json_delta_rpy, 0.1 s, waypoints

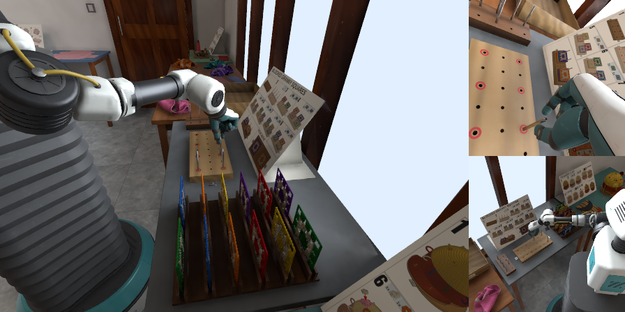R 421 -439 87, 6 2 -100, 96 27 7, 7, tips 15 31 125, 15 63 125, 7 43 70, -10 39 63, -21 38 57. Base. Camera -79 -847 445, 68 48 -56, 59 -81 3

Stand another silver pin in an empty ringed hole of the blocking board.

{"arm": {"position": {"x": 0.0, "y": 0.1, "z": 0.0}, "rotation": {"roll": 0.0, "pitch": 0.3, "yaw": -0.2}, "grip": 0.08, "thumb": {"thumb_x": 0.0, "thumb_y": 0.2, "thumb_z": 0.2}, "index": {"index_x": -0.3, "index_y": 0.1, "index_z": 0.0}, "middle": {"middle_x": 0.0, "middle_y": 0.0, "middle_z": 2.3}, "ring": {"ring_x": 0.0, "ring_y": 0.2, "ring_z": 2.3}, "little": {"little_x": 0.4, "little_y": 0.6, "little_z": 1.9}}}
